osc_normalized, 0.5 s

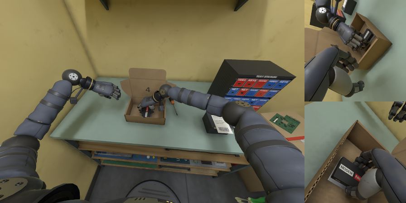R 552 97 28, 7 3 -100, -2 100 3, 51, tips 14 15 124, 21 80 125, 4 81 125, -12 81 121, -28 78 109. L 550 301 140, 42 -5 -90, 1 100 -5, 34, tips 15 -23 124, 21 -71 125, 4 -71 125, -12 -71 121, -27 -74 109. Base. Head 7 46. Camera 130 10 571, 69 8 -72, 12 -99 0

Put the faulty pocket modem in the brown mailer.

[0.002, 0.002, -0.001, 0.000, 0.000, 0.000, -0.26, -0.001, -0.140, 0.015, 0.002, 0.095, 0.007, 0.000, 0.057, 0.006, 0.003, 0.053, 0.004, 0.000, 0.033, 0.000, 0.000, 0.000, 0.000, 0.000, 0.000, 0.000, 0.30, 0.000, 0.000, 0.000, 0.000, 0.000, 0.000, 0.000, 0.000, 0.000, 0.000, 0.000, 0.000, 0.000, 0.000, 0.000, 0.000, 0.000, 0.000, 0.000, 0.000]
